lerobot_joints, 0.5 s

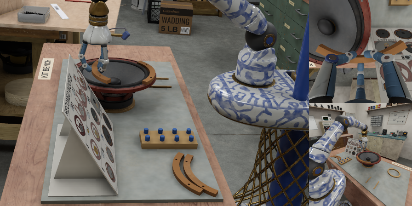R joints -16 46 -10 59 8 74 -53, 640 115 197, 1 1 -100, 50 87 1, 25, tips 0 -19 145, 17 8 145, -19 12 147. Torso joints 580. Base. Camera 660 1609 796, -13 -89 -43, -99 11 7
{"j1.pos": -16.2, "j2.pos": 46.2, "j3.pos": -10.1, "j4.pos": 59.3, "j5.pos": 7.9, "j6.pos": 74.5, "j7.pos": -53.0, "grip.pos": 17, "thumb_x.pos": 0.0, "thumb_y.pos": -19.4, "thumb_z.pos": 145.5, "index_x.pos": 17.4, "index_y.pos": 7.7, "index_z.pos": 144.9, "middle_x.pos": -19.0, "middle_y.pos": 11.8, "middle_z.pos": 146.6, "t1.pos": 579.5, "forward.pos": 0.0, "left.pos": 0.0, "turn_left.pos": 0.0}

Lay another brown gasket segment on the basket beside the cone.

{"j1.pos": -3.8, "j2.pos": 59.7, "j3.pos": -9.3, "j4.pos": 36.6, "j5.pos": 8.3, "j6.pos": 83.2, "j7.pos": -61.9, "grip.pos": 7, "thumb_x.pos": 0.0, "thumb_y.pos": -15.6, "thumb_z.pos": 144.1, "index_x.pos": 12.2, "index_y.pos": 6.5, "index_z.pos": 143.1, "middle_x.pos": -11.1, "middle_y.pos": 6.8, "middle_z.pos": 143.5, "t1.pos": 579.5, "forward.pos": 0.0, "left.pos": -0.1, "turn_left.pos": 0.0}
